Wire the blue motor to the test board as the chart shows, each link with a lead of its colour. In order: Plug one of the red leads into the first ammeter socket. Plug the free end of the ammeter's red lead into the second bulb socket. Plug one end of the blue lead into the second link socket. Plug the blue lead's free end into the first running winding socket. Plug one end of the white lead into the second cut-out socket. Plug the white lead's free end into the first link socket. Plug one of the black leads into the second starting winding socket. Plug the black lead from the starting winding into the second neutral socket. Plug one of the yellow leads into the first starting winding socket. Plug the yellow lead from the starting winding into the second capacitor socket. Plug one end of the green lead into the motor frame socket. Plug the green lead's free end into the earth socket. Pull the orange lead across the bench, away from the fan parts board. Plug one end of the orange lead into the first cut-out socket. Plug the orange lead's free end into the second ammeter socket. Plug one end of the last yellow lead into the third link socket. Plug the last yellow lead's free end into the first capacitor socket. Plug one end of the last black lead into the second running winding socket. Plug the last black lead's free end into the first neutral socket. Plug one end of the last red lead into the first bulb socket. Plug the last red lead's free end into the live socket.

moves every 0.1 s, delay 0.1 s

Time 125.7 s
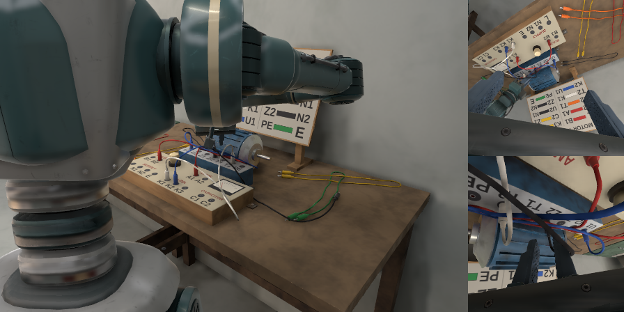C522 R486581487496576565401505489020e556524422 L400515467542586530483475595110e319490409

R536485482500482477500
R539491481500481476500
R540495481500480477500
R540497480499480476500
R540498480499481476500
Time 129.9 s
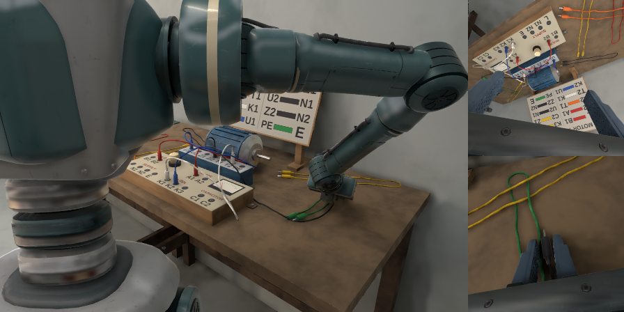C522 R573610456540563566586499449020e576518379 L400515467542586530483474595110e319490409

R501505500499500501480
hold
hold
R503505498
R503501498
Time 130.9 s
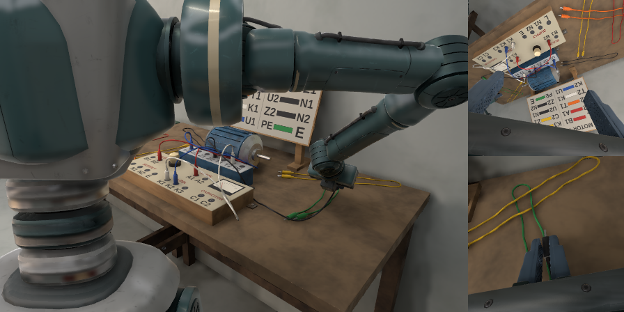C522 R573598456541565564580508441011e577514370 L400515467542586530483475595110e319490409

R487454501510521518500
R481456502510522519500
R474461503511522518500
R467468504511522518500
R461476505511522518500
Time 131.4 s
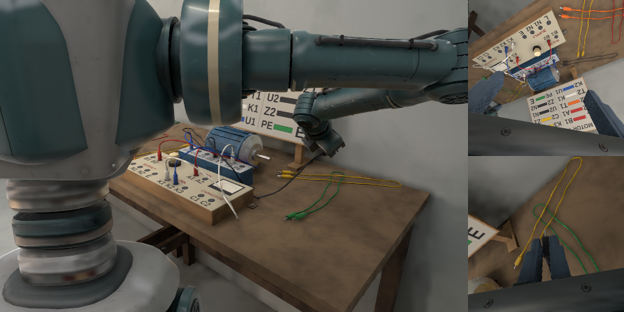C522 R563577457543567560547540422011e577512365 L400515467542586530483475595110e319490409

R456484506511523517500
R453492506511523517500
R452498506512523517500e492504557
R452501506512523517500e485504561
R451501506512523516500e480506562
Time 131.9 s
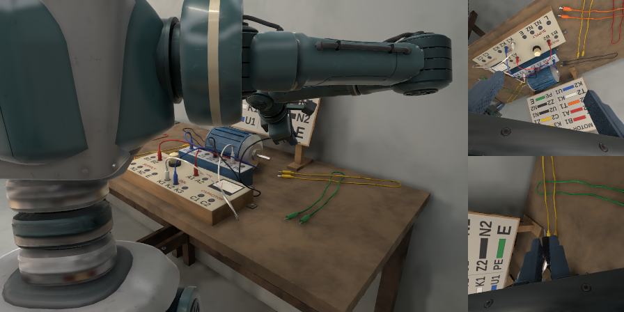C522 R538571460546569556496564424011e575514387 L400515467542586530483475595110e319490409

R450502506512523516500e475509560
R450502506512524516500
R450502506512524516500
R450502506513524516500e459515548
R450502506513524516500e455506545
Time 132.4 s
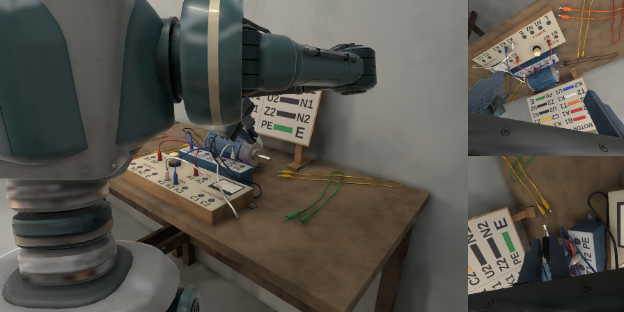C522 R511572462549571550447570452011e559520418 L400515467542586530483475595110e319490409

R449501506513523515500e452497542
R449501507513523515500e449494537
R449502507513524514500e447489533
R449502507513524514500e446489527
R449501507514524514500e444486522
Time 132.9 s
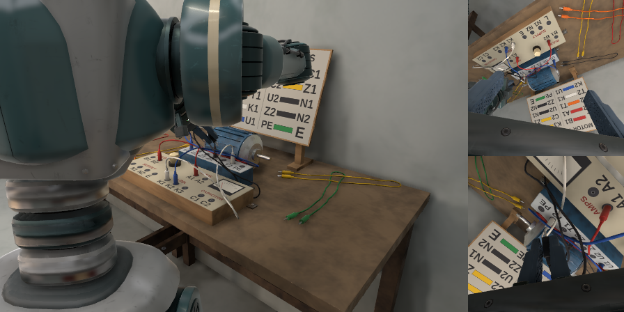C522 R483572466551573546418558499011e532519440 L400515467542586530483475595110e319490409

R449501507514524514500e445487516
R449501507514524514500e445485511 Le500500500
R449502507514525513500e444483507
R449503508514525513500e444486502 Le501501500
R450505510514524513500e447496498
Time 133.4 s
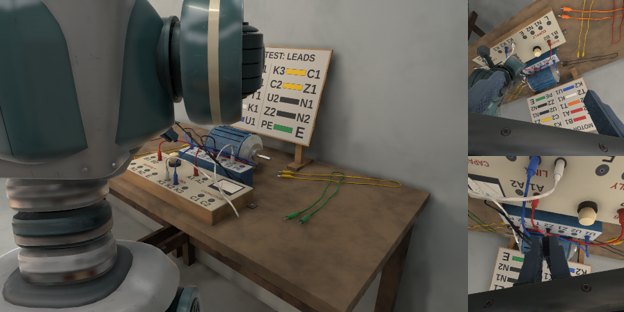C522 R456573469554574540419531550011e501512448 L400515467542586530483475595110e319490409

R453512511514524512500
R459521512513522510500
R470531513510517508500
R482536513507511505500
R495534511
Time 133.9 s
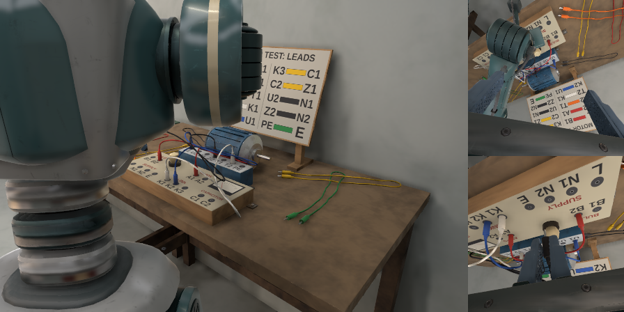C522 R434584475555576535443503582011e476518444 L400515467542586530483475595110e319490409

R502527507
R504518504
R504510502
R502505501
hold
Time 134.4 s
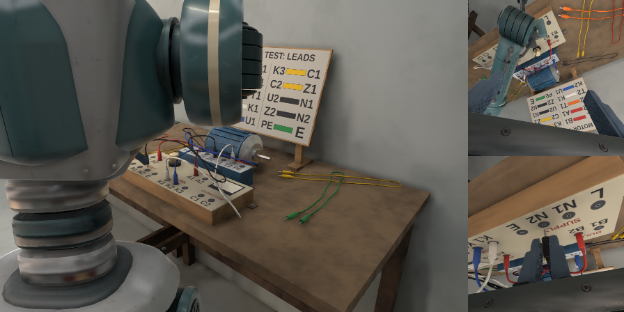C522 R434594478555576536444501583011e473526441 L400515467542586530483475595110e319490409

hold
hold
R501501501500500501500
R501503501e500498501
R501504500
R500504500
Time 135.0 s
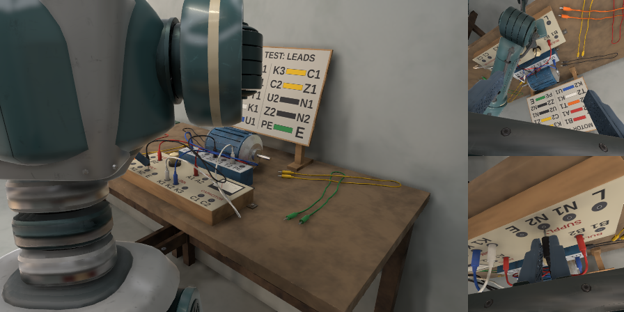C522 R435595478554576536444501583011e473526441 L400515467542586530483475595110e319490409

R500505500
R500506500
R500507500
hold
hold
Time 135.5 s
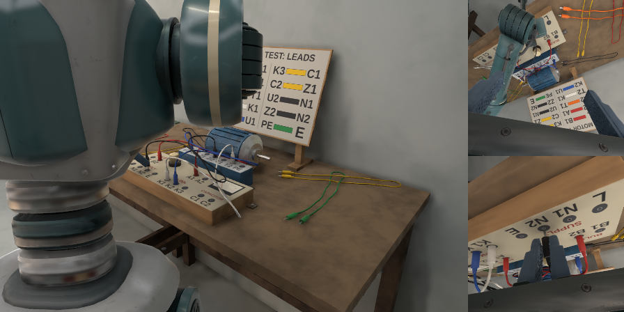C522 R434596478555575537444501583011e472527441 L400515467542586530483474595110e319490409

R500502500
R500497500
R499495499
R498495499
R498499499
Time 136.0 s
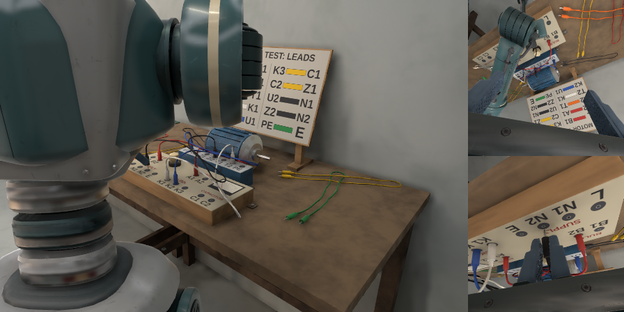C522 R434595478554576536444501583011e473526441 L400515467542586530483475595110e319490409

R499502500
R500504500
R500504500
R500505500
R500505500
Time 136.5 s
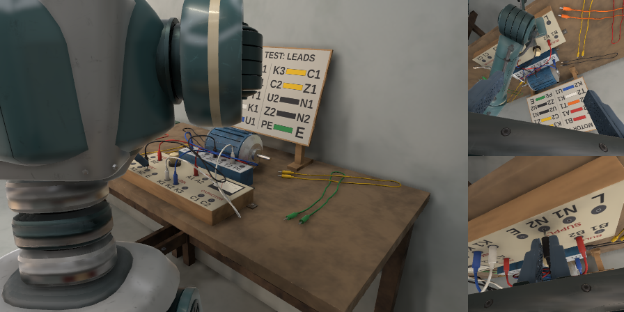C522 R434596478554576536444501583011e472527441 L400515467542586530483475595110e319490409

R500503500
R500502500
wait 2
R500505500
R500509500
R500511500
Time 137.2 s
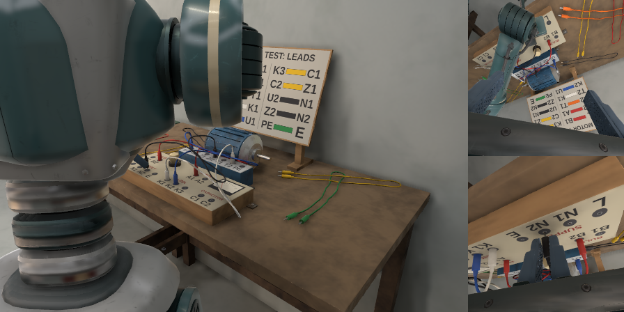C522 R434598478554576536444501583011e471528440 L400515467542586530483474595110e319490409

R500512500
R500514500
R501515500
hold
hold
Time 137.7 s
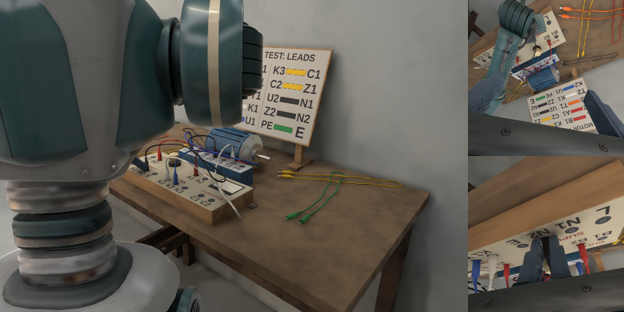C522 R434600478555575537444500583012e470530439 L400515466542586530483474595110e319490409

R500506500
R500502500
R500500500
R500498500
hold
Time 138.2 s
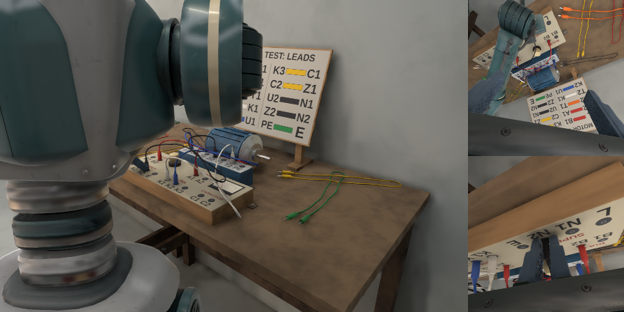C522 R434600478555576536444501583011e471530440 L400515467542586530483475595110e319490409

hold
R500498500500500499510
R500498500500500499509
R500499500500500500500
R500500500
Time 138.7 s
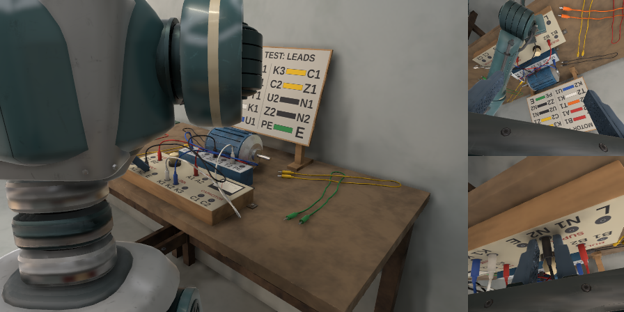C522 R434599478555576536444501583020e471529440 L400515467542586530483474595110e319490409

R497497498
R492490494e493492500
R486475491
R482458489
R494450489498499499500
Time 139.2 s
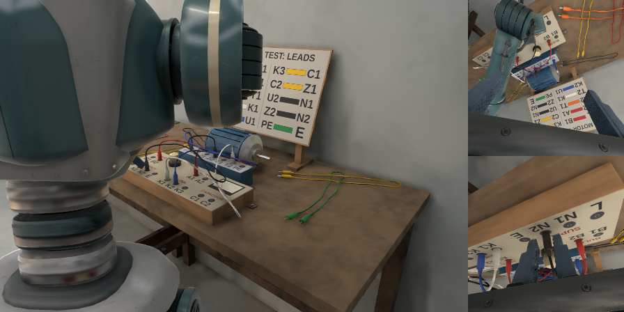C522 R431594475554576536444501583020e469526440 L400515467542586530483475595110e319490409

R518453493495496497500
R543464498491491496500e544463517
R560479499486487494500e554452513
R568491497483485492500e554451506
R571497496482484492500e558465501
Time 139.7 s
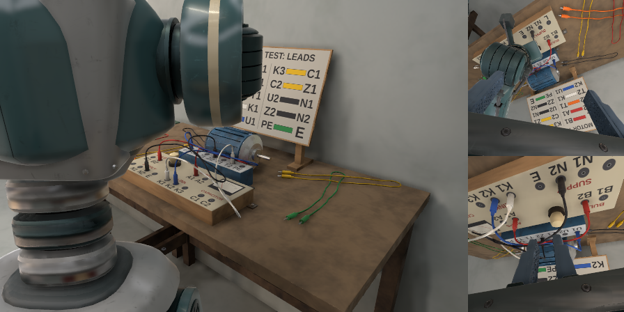C522 R443573473554577533434514574020e485507446 L400515467542586530483475595110e319490409

R571500497482484493500e561481498
R571501497482484493500e562487493
R570500497483484494500e561487487
R569500497483484494500e561492482
R569500497483484494500e558497478
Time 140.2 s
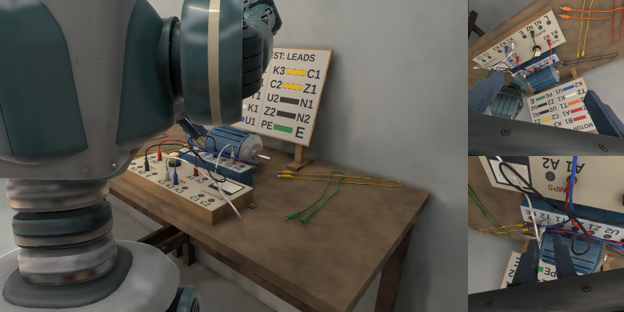C522 R482572471555579525420543541020e517495444 L400515467542586530483475595110e319490409

R569500497483483495500e555496473
R569499498483483495500e551494469
R569499498483483495500
R569499498483483496500e548507461
R569499498482483496500e545516459
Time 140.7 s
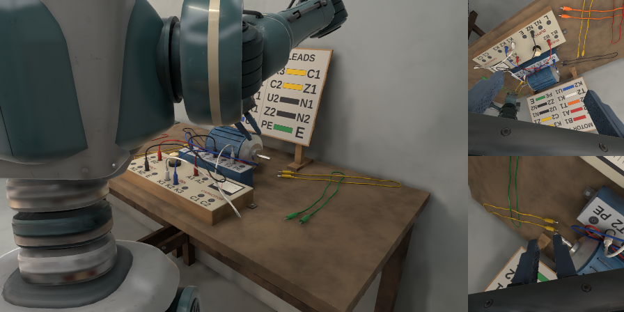C522 R519572470556581517418557499020e547492429 L400515467542586530483475595110e319490409

R569500498482482496500e538519460
R568499498483482497500e532518460
R568499498483483497500e526514462
R569500499483483498500e518509469
R569499500483482498500e513508475
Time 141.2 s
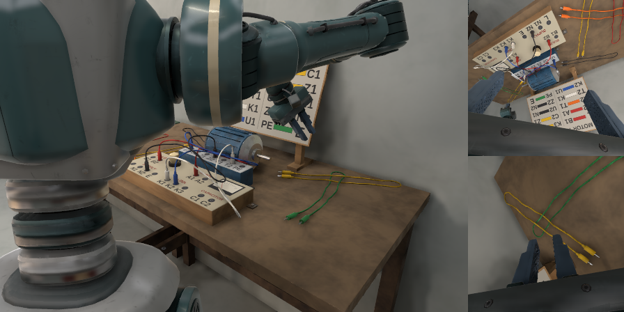C522 R556572470556582508428554456020e567501407 L400515467542586530483475595110e319490409

R568499499483481498500e510509479
R568500499483481499500e506506487
R568502499483482499500
R565510500483482500500
R561522500483482500500
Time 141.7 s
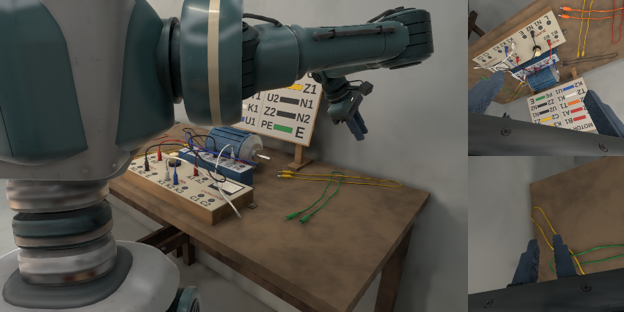C522 R598572470556583500453532418020e572505398 L400515467542586530483475595110e319490409

R552535501483482500500
R538548502483482501500
R524552503485483501500
R512547503489487501500
R503536503493491500500
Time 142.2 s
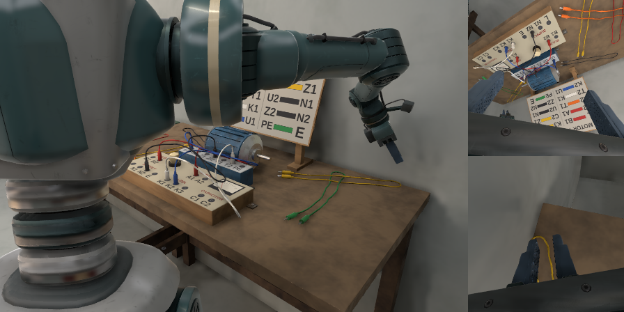C522 R619592470556583492478505403020e566514409 L400515467542586530483475595110e319490409

R499524503
R499514502500499500500
hold
hold
R499500500
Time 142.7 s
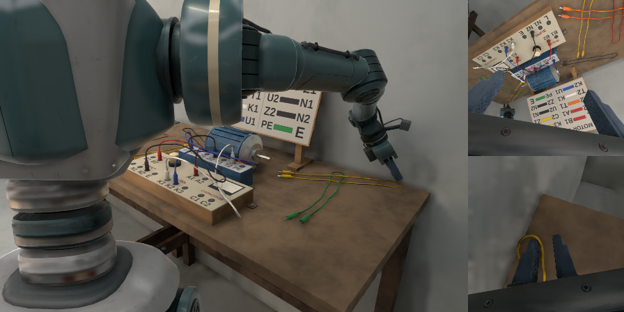C522 R621603470556582492486499401020e562522415 L400515467542586530483475595110e319490409

hold
R500504503500500500496
R500512509
R500517510
R499516505
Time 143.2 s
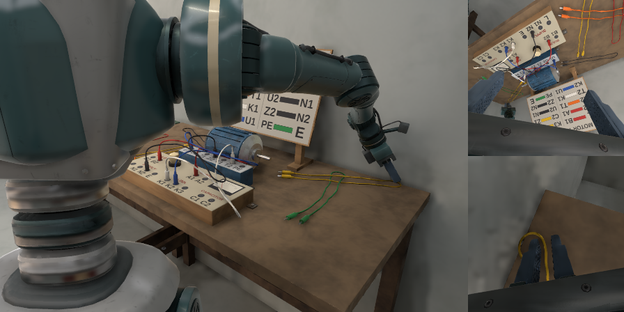C522 R620607473556582492486500401016e559525417 L400515467542586530483475595110e319490409

R500513501
R500510500
R500507500
hold
hold
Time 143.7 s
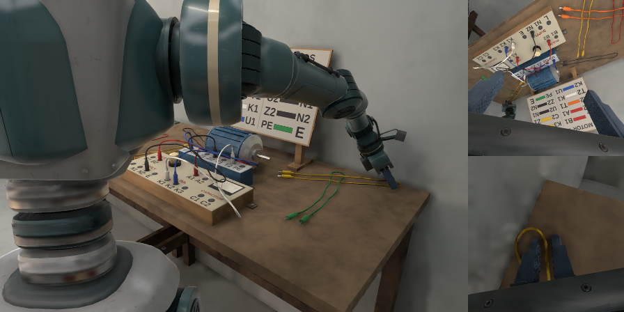C522 R620612473556582492486500401016e554532421 L400515467542586530483475595110e319490409

hold
R500502500500500500484
hold
hold
R500502501
hold
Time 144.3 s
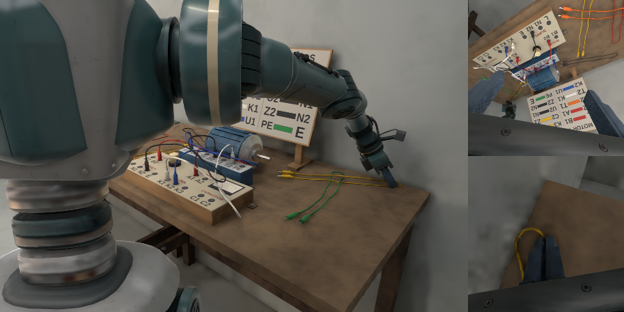C522 R620612473556582491486499401002e553532421 L400515467542586530483475595110e319490409

hold
R500497501
R500488501
R498473500
R493458499
R488448499501500499500
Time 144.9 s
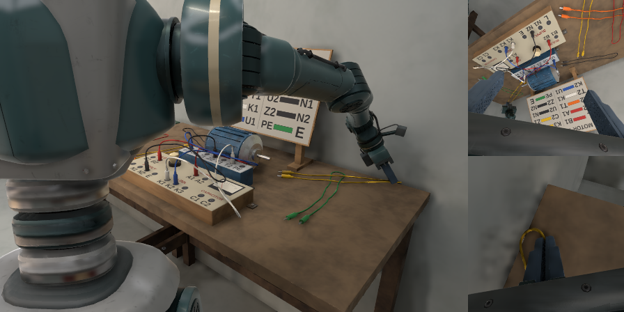C522 R620606474556582492486500401002e558526419 L400515467542586530483475595110e319490409

R484445499503501497500e521460474
R479446499506502494500
R475447498508502491500
R473447499510502488500e513488471
R471448500511502488500e509491477
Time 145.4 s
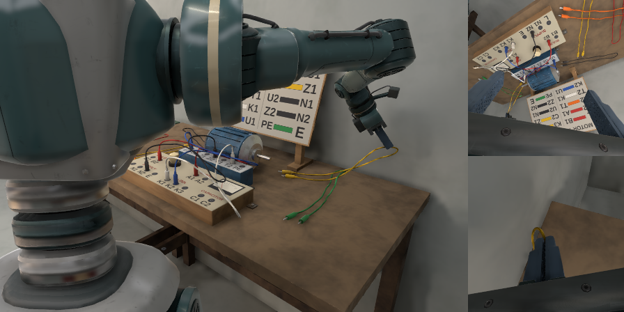C522 R609575473565576499485512402002e571507401 L400515467542586530483475595110e319490409

R469449500511502488500
R468450499511501488500
R469449499512501489500
R472448499512501489500
R474446500512500489500
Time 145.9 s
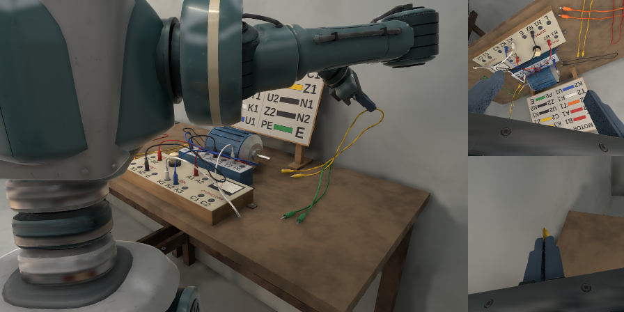C522 R594550472578561512488534407002e573504395 L400515467542586530483475595110e319490409

R477445500513500489500e499489499
R481444499513500490500e498487500
R485443500512499490500e498488500
R488443500512498490500e498488499
R491444500513498490500e499489497
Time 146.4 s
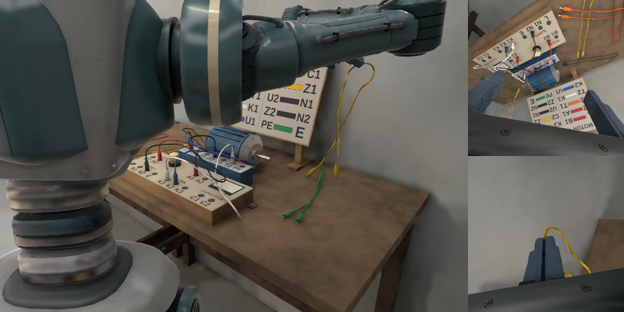C522 R581516472589538526499559419002e572497393 L400515467542586530483475595110e319490409

R494449500514498490500e499492497
R497457500513498491500
R499468500512498492500
R499480499509498494500
R500490500506498496500
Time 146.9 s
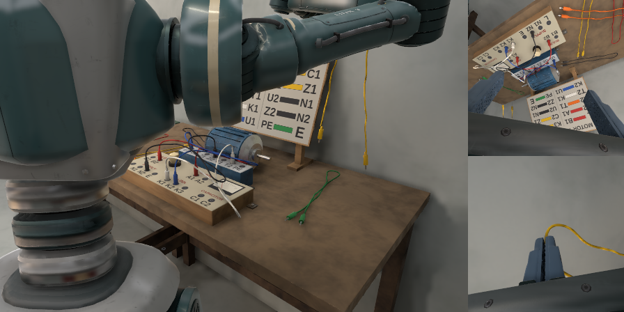C522 R579493472592516536512575436002e572495391 L400515467542586530483475595110e319490409

R500496500
hold
R500500500
hold
hold
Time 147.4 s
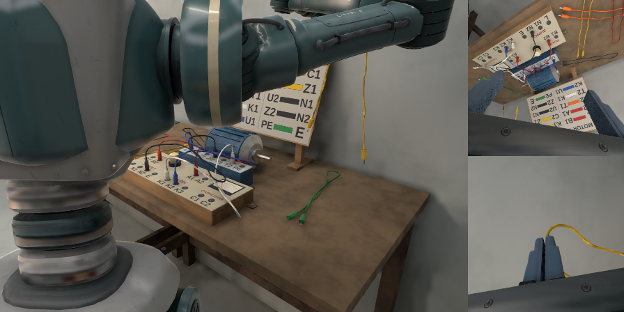C522 R579491472591513538515577438002e573495390 L400515467542586530483475595110e319490409

hold
R500501501
hold
hold
hold
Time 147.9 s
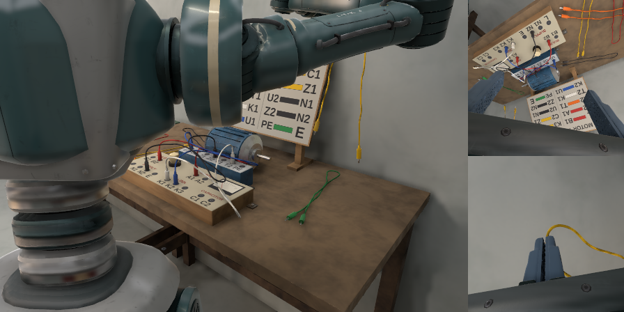C522 R579492472591513538515577438002e573495391 L400515467542586530483475595110e319490409

hold
hold
hold
hold
hold
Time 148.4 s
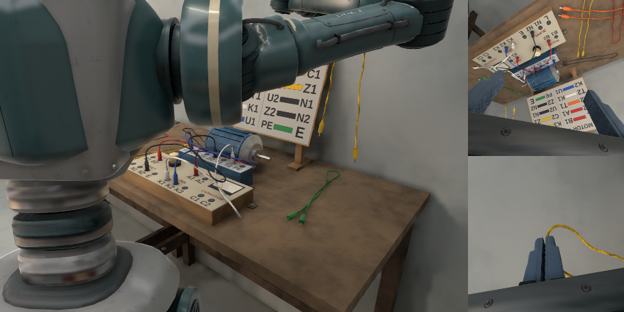C522 R579492472591513538515577438002e573495391 L400515467542586530483475595110e319490409

hold
hold
hold
hold
hold
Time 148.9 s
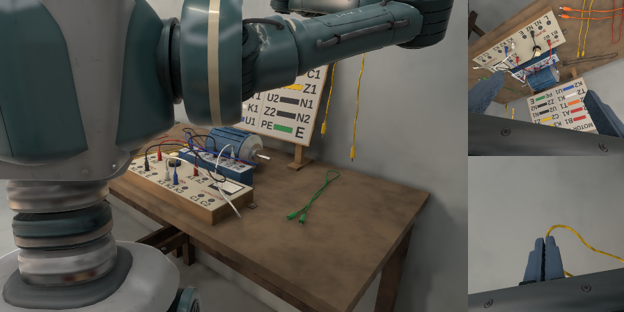C522 R579492472591513538515577438002e573495391 L400515467542586530483475595110e319490409

hold
hold
hold
hold
hold
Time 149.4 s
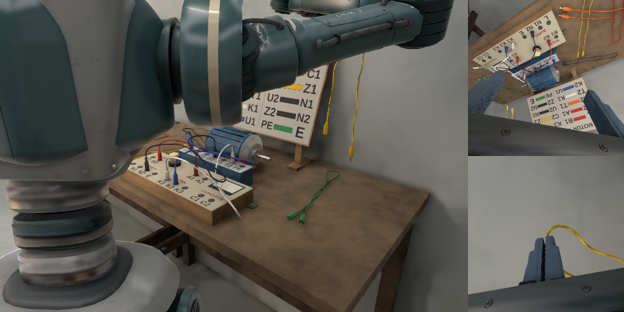C522 R579492472591513538515577438002e573495391 L400515467542586530483475595110e319490409

hold
hold
hold
hold
hold
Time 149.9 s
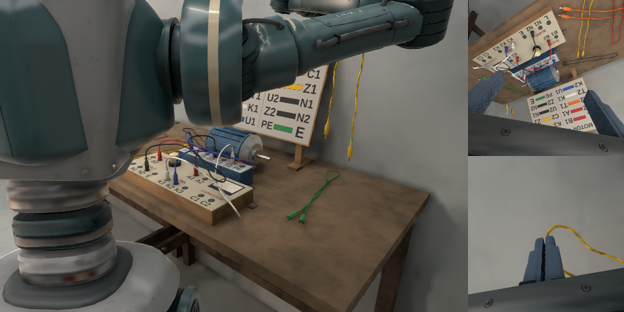C522 R579492472591513538515577438002e573495391 L400515467542586530483475595110e319490409

hold
hold
hold
R487505497500501501500
R474510494500502502500
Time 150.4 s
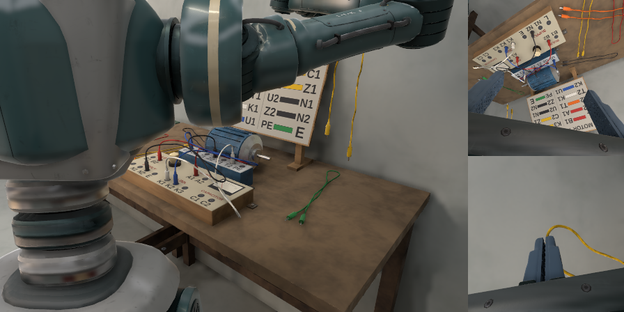C522 R579492472591513538515577438002e573495391 L400515467542586530483475595110e319490409

R471511495500503503500e491479513
R475510496500503504500e485460508
R477509495500503505500e481453505
R474510493500504506500e476454508
R471512492500505507500e473459512
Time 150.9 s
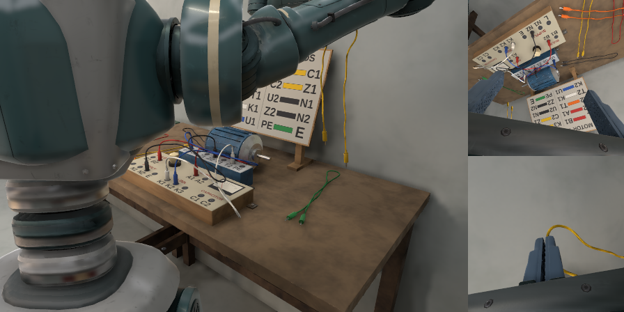C522 R565497469592518534508578438002e566481396 L400515467542586530483475595110e319490409

R470513492500506506500e472465514
R469513492500505506500e472472515
R469513493500505506500e473477515
R469513493500505507500e473482516
R469513493500505507500e474485515
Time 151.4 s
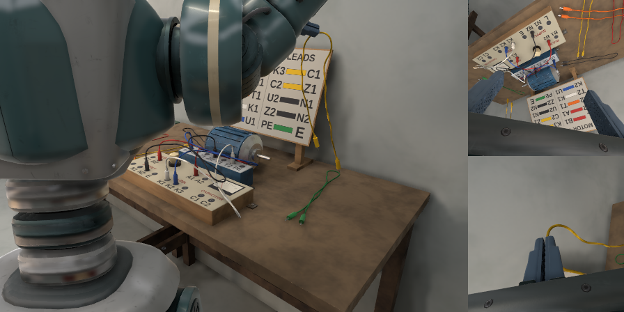C522 R548504464593529524492578438002e548461405 L400515467542586530483475595110e319490409

R473514494500505506500e476488514
R486517497500505506500e487497512
R500525499500505506500e500508511
R512541500500505506500e508518513
R520554502500505505500e512525515
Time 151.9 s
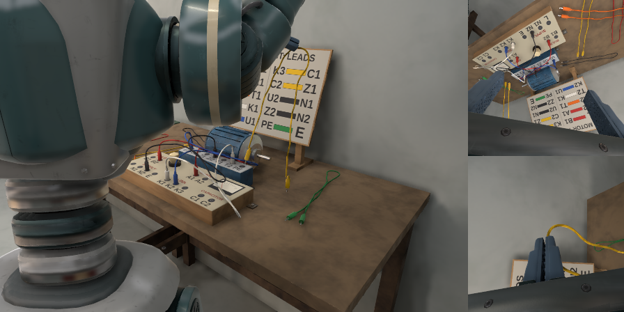C522 R539513462591538516479577440002e542460410 L400515467542586530483475595110e319490409

R528558502500505505500e516528512
R534557502500505506500e522532506
R540553502500505506500e528538499
R544550502500505505500e530542494
R546549503500505505500e531546489
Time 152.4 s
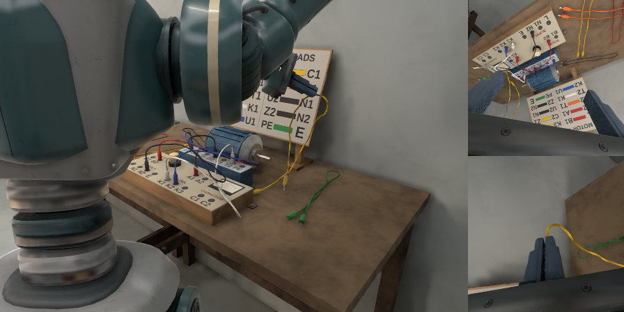C522 R555543463588547507465574443002e553476415 L400515467542586530483475595110e319490409

R547548504500505505500e529551487
R548547503500505505500e525550484
R549546503500505505500e518545485
R548545503500505505500e512540488
R548545504500505505500e507536494
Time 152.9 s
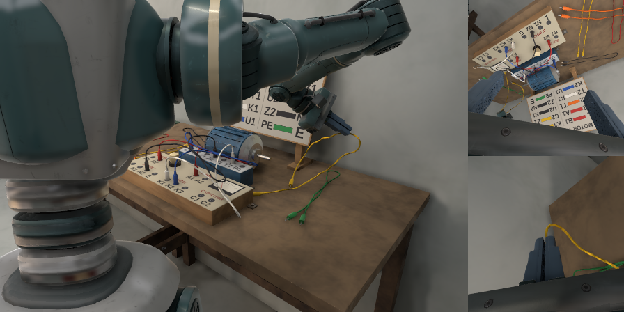C522 R581569464583555497452570447002e566501409 L400515467542586530483475595110e319490409

R548546504501506505500
R548546504501505504500
R547546505500503503500
R545544505500502503500
R541539505
